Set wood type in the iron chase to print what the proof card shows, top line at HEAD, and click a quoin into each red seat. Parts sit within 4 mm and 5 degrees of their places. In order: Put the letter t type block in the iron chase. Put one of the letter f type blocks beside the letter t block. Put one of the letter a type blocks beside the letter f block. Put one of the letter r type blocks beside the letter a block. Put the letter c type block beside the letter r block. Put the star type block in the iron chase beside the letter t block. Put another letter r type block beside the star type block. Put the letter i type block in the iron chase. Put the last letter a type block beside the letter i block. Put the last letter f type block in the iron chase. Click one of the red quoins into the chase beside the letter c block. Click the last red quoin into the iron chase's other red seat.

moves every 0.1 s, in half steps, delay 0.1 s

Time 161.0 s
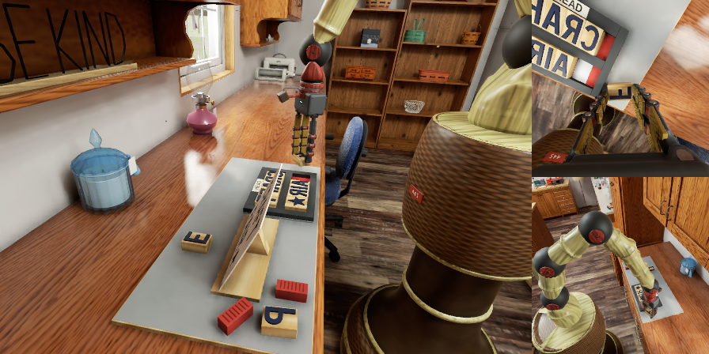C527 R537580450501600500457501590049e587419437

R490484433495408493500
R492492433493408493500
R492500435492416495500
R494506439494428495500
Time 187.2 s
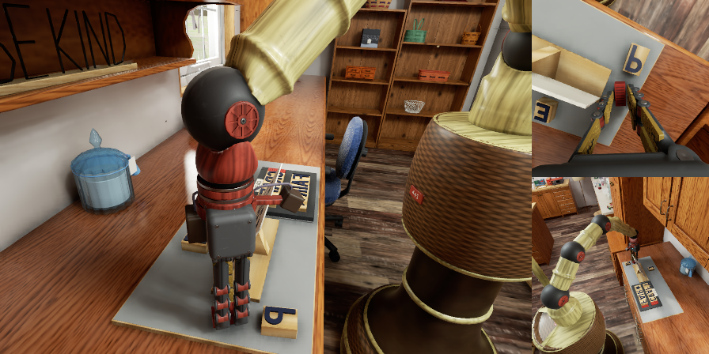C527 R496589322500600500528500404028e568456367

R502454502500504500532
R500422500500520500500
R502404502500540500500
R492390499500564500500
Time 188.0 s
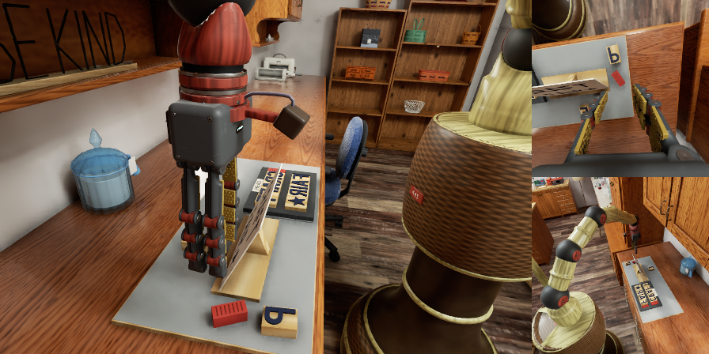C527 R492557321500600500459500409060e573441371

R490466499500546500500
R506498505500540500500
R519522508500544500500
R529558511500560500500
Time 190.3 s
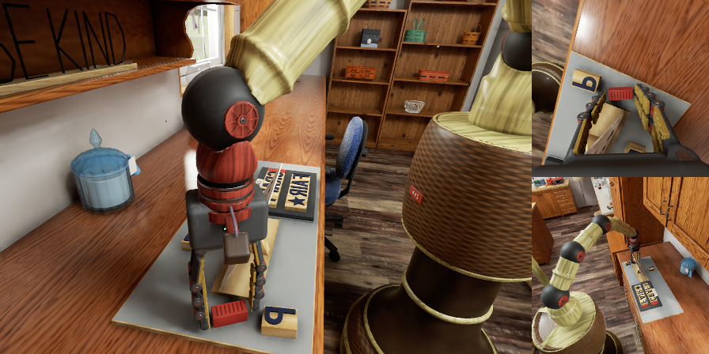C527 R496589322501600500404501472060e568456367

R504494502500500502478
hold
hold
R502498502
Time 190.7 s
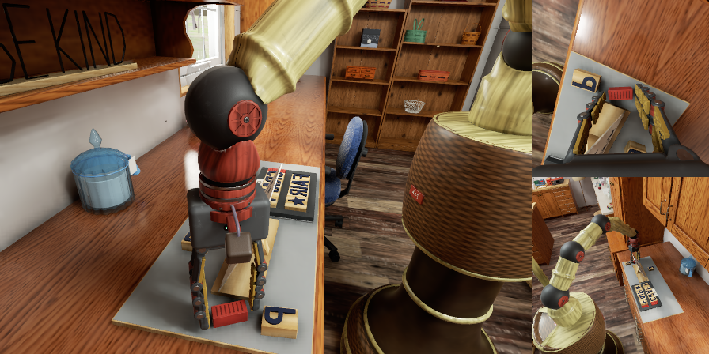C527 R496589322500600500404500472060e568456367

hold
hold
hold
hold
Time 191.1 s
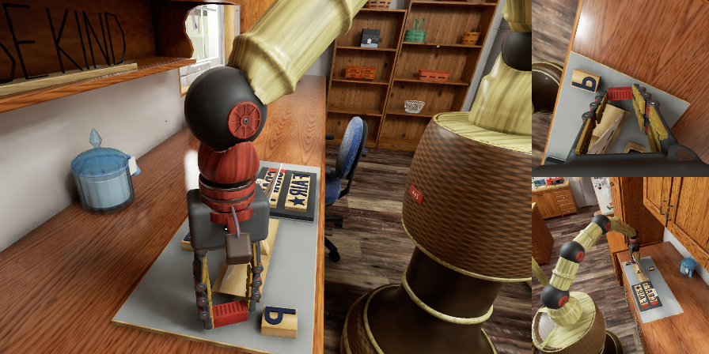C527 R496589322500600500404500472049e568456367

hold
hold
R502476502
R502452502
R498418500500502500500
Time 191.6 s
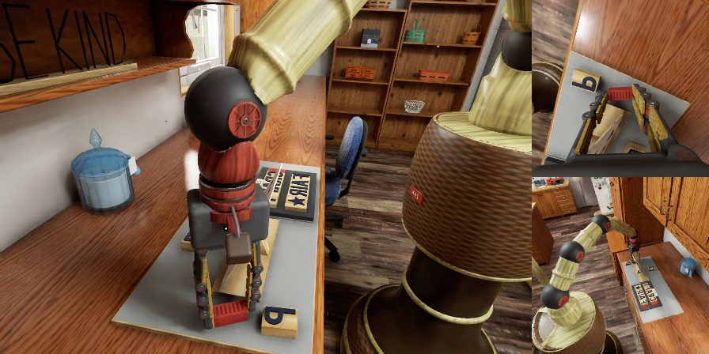C527 R496587322500600500404500472049e569453368

R496398500500504498500
R496384500500506498500
R502382502500506498500
R513382511500508498500
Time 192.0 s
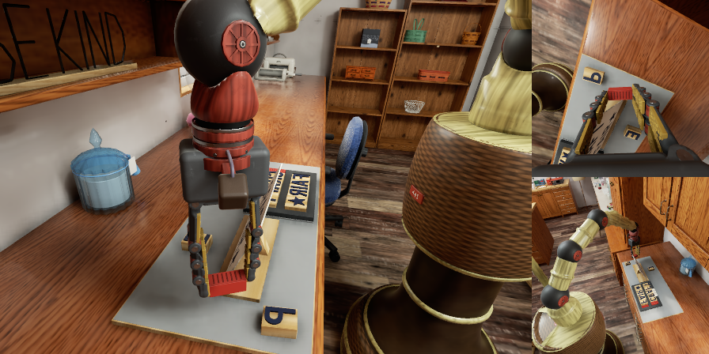C527 R495570322500600500403500474049e572446370

R522386522502508498500
R534402547502508498500
R541422572502510498500
R543448595500510496500
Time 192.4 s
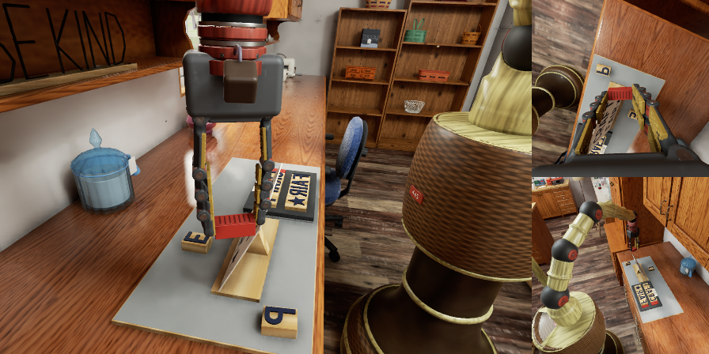C527 R499549326500600500402501479049e579432376

R540466606500510496500
R537488612502510496500
R533498614502512496500
R529504615502512496500
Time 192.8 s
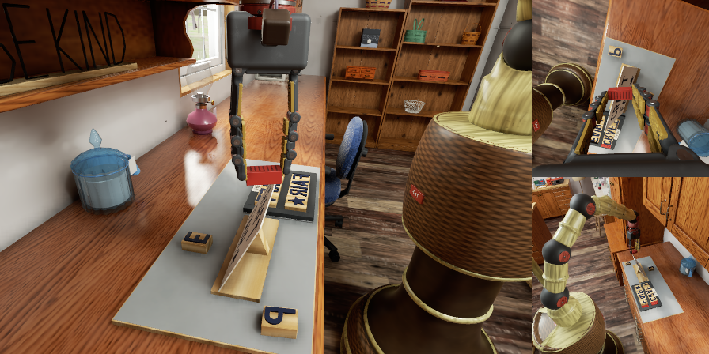C527 R508542348502600500401502487049e589418390

R525508615502512498500
R525512615502512498500
R523518615502512498500
R521522615502512496500
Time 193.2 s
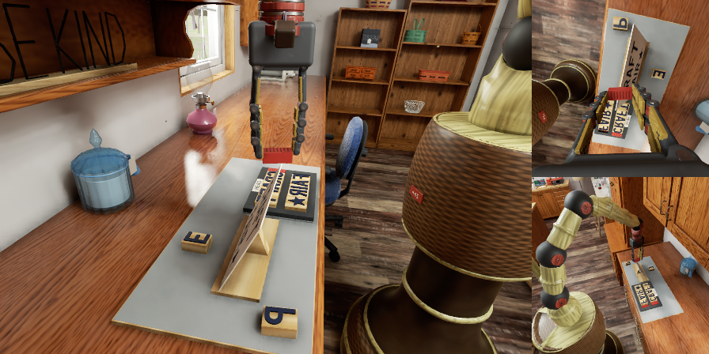C527 R513544370504600500400504496049e592413400

R521526613502512496500
R520530610502512498500
R520534608500510498500
R522540609500510498500
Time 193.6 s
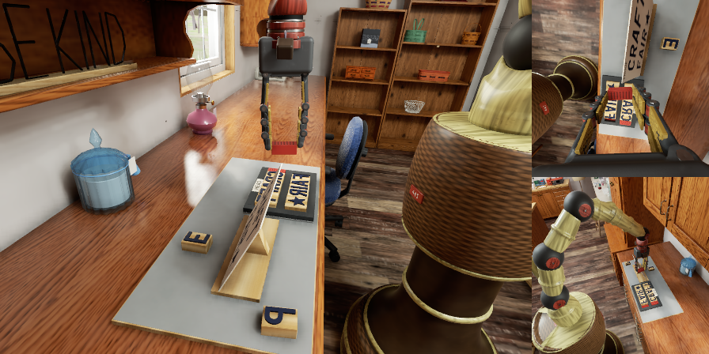C527 R517550392506600500400506504049e592413410

R524544605500510498500
R528552601502510498500
R531556595502510500500
R536564590500508500500
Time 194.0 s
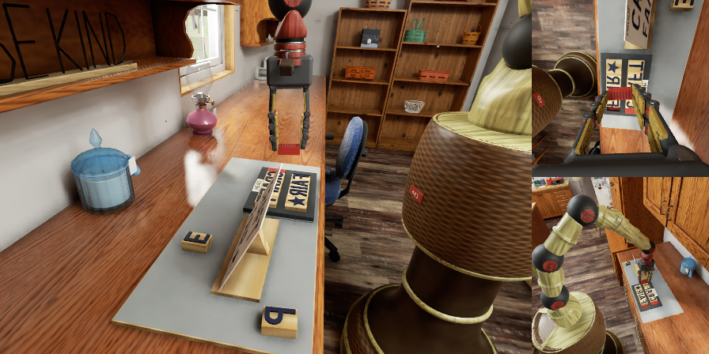C527 R522560413508600499401508511049e589415418

R538566586500508500500
R543568580500506498500
R541564574500506498500
R535552556
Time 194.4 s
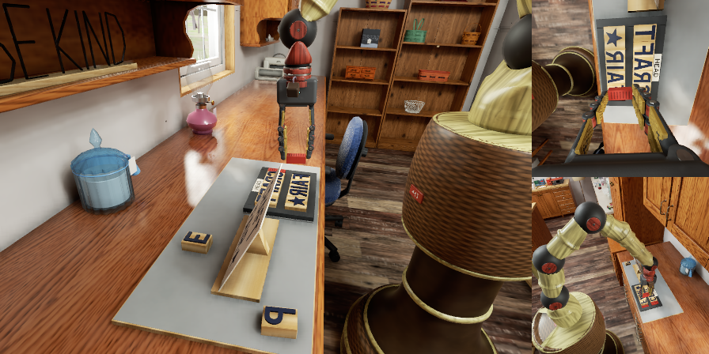C527 R530574429508600498402509516049e585420427

R523534536
R513516515502502500500
R506504505
hold
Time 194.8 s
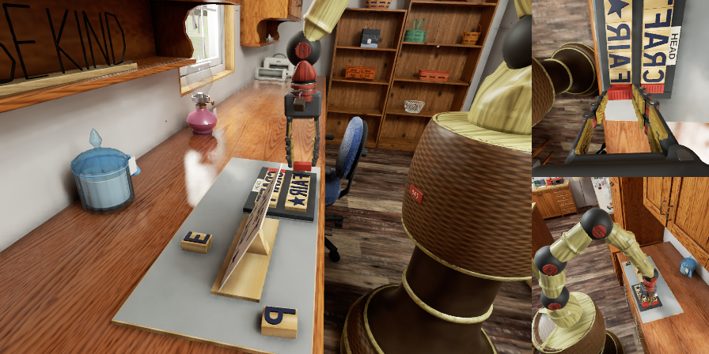C527 R534581436509600498402509518049e583423430

hold
hold
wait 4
R502498498
hold
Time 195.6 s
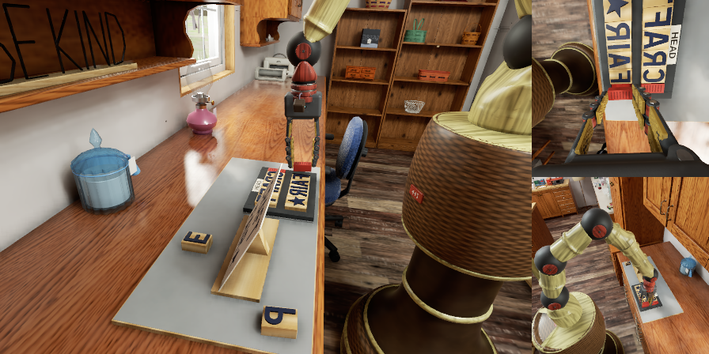C527 R534581436509600498402509518049e583423430

hold
hold
R500506500
R500514498500498500500
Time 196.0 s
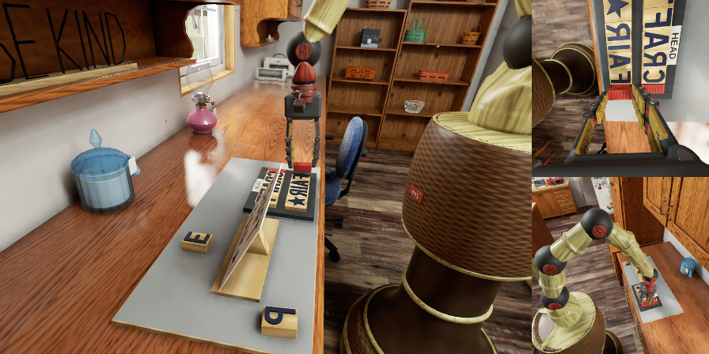C527 R534581435509600498402509518049e583423430

R500516496
R500508496
R502504496500500502500
R502504498
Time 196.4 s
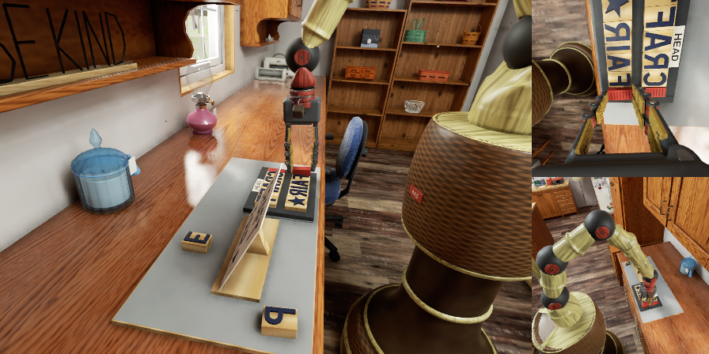C527 R534584435509600498402509517049e581425429

R500504500
R498504502
R498506502500500504500
R502506500501500510500
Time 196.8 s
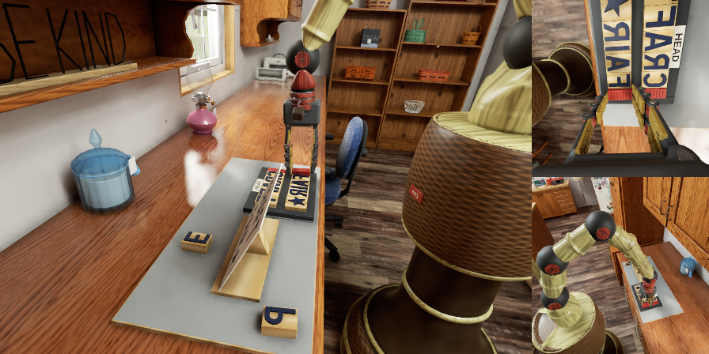C527 R533586435508600498402508518049e580426429

R504506500503500514500
R504504498503500512500
R502502500501500506500
hold
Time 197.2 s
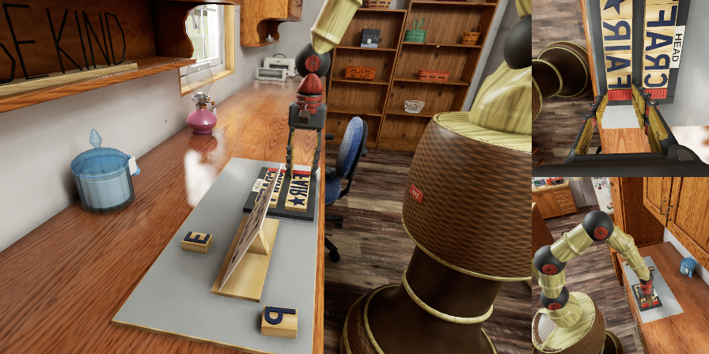C527 R534587435500600500402500518049e582425429

hold
hold
R502500498
R502504498
R502508498
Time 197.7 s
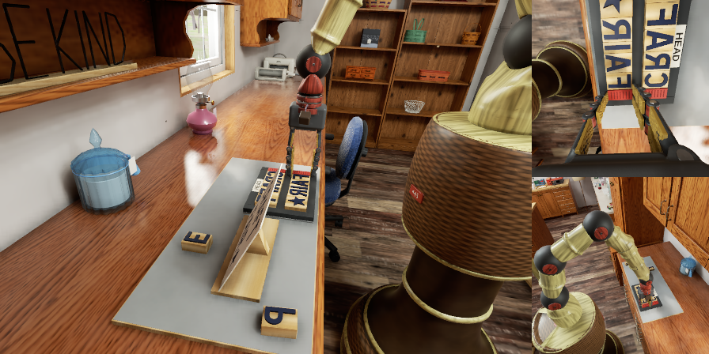C527 R534588435500600500402500518049e582425429

R502510498
R502514498
R502518498
hold
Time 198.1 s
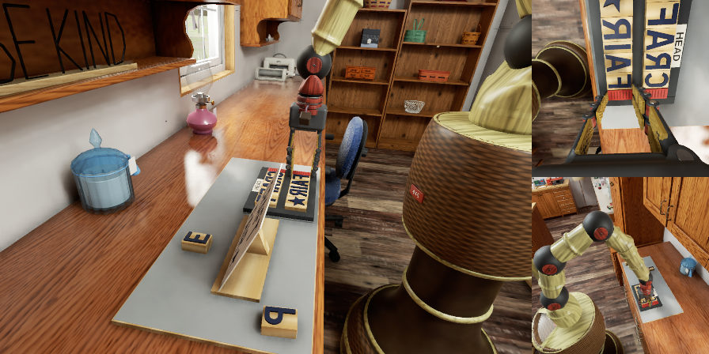C527 R534588435500600500402500518049e581426429

hold
hold
R502506498
R502498500
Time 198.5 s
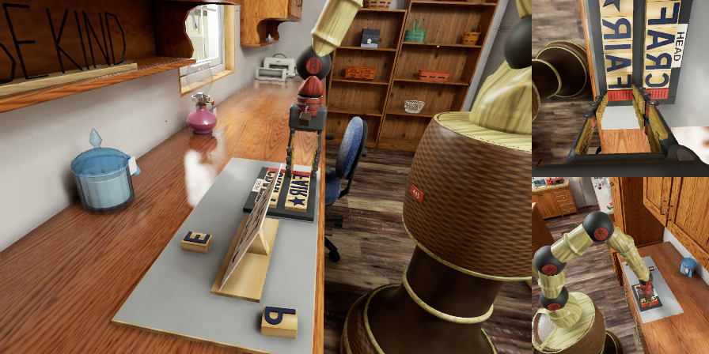C527 R534588435500600500402500518049e581426429

R502496500
R502494500
hold
hold
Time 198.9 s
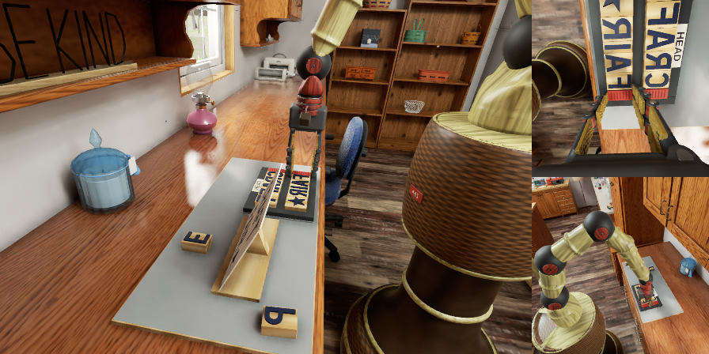C527 R534588435500600500402500518049e582426429

hold
R500496500
R500498500
hold
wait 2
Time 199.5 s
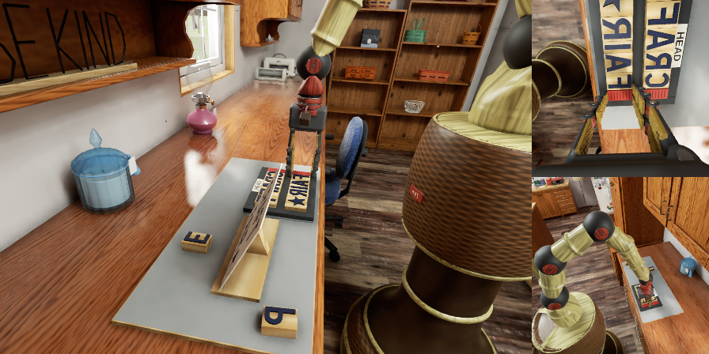C527 R534588435500600500402500518049e582426429

R502500500500500500510
R502500500500500500507
hold
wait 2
Re480494504
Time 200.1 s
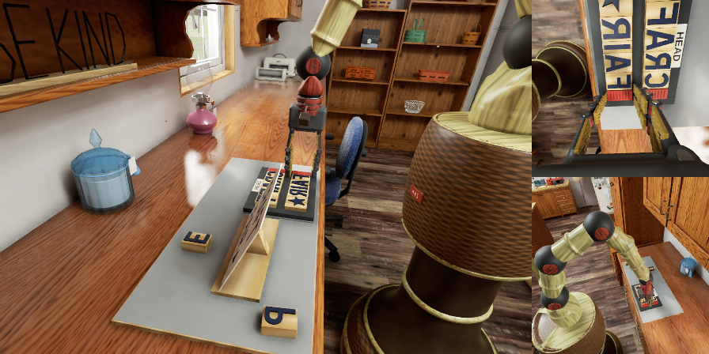C527 R534588435500600500402500518056e582426429

hold
hold
R502498500
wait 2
R502478500
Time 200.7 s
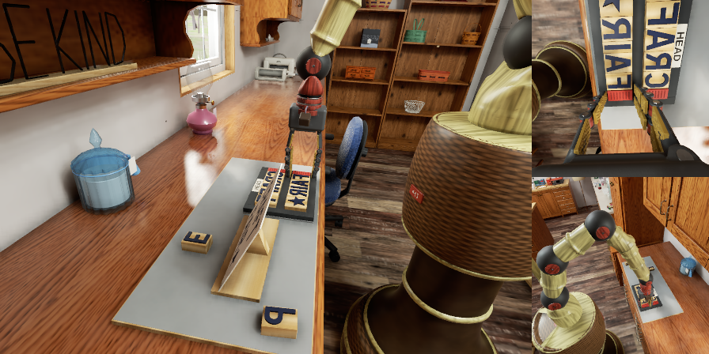C527 R534588435500600500402500518056e581425429

R502456500500500504500
R500430500500500518500
R500420500503500534500
R498422502506500547500
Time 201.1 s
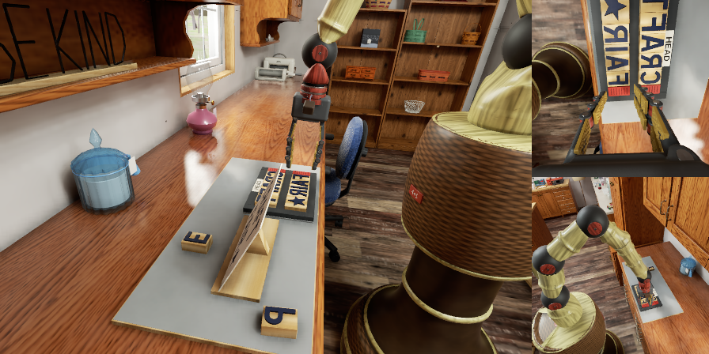C527 R534577435488599501402488518056e592416428

R496432502507500553500
R492440501507500557500
R488442501505500557500
R488442503507500557500
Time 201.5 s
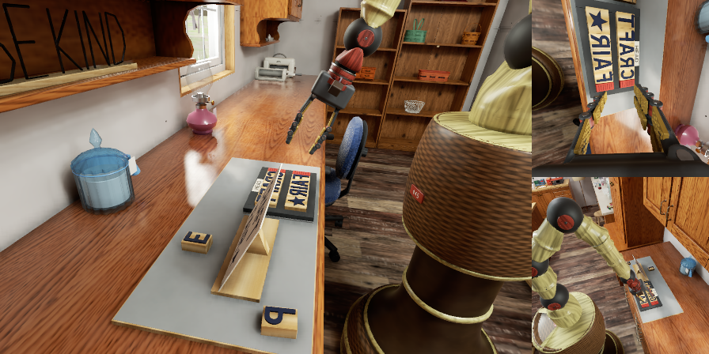C527 R532565435452588506414452516056e608409426

R484444502505500557500
R473450505505500553500
R463464507506500547500
R469490505505500535500
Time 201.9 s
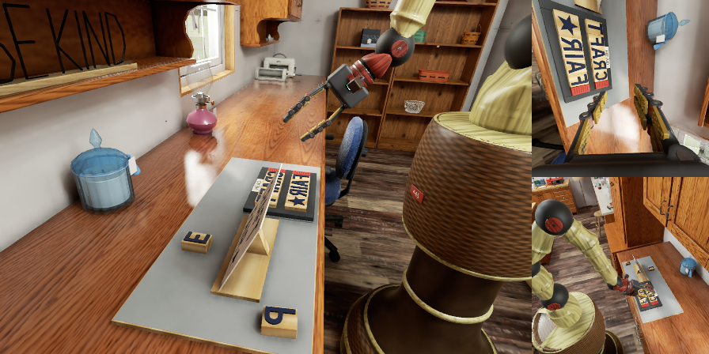C527 R527555435425565509436424513056e612411426

R484514502502500522500
R496516502
hold
hold
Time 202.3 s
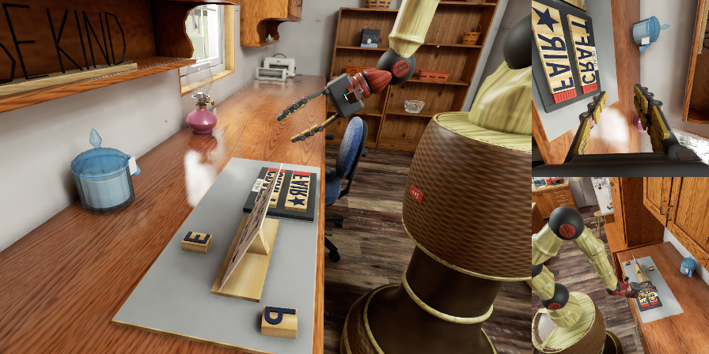C527 R525557436419557509444418513056e607417426

hold
hold
hold
hold
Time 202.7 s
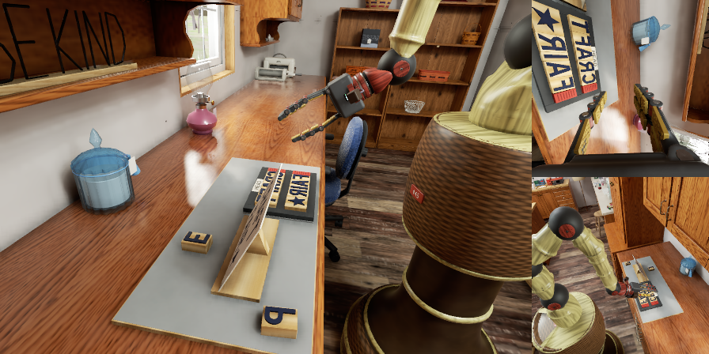C527 R525557436419557509444418513056e607417426

hold
hold
hold
hold
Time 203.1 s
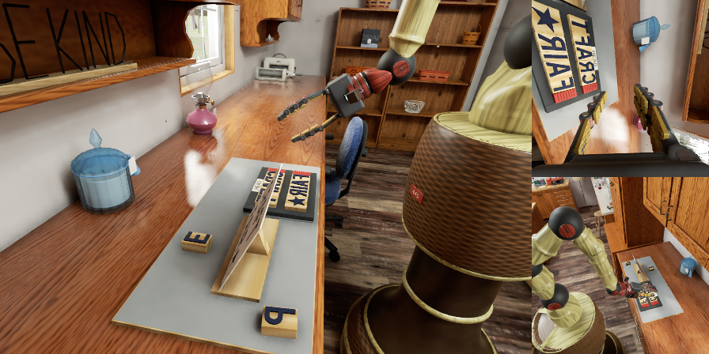C527 R525557436419557509444418513056e607416426

hold
hold
hold
hold
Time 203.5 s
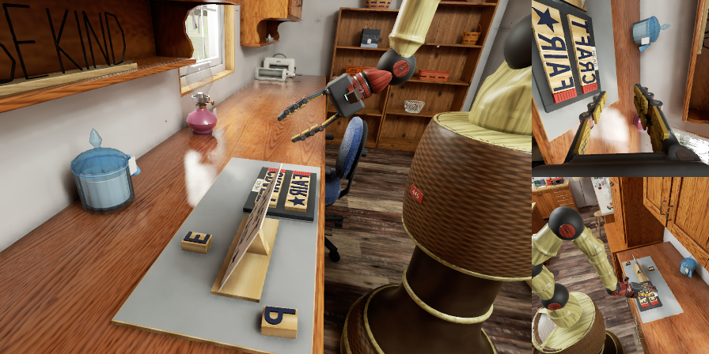C527 R525557436419557509444418513056e607416426

done
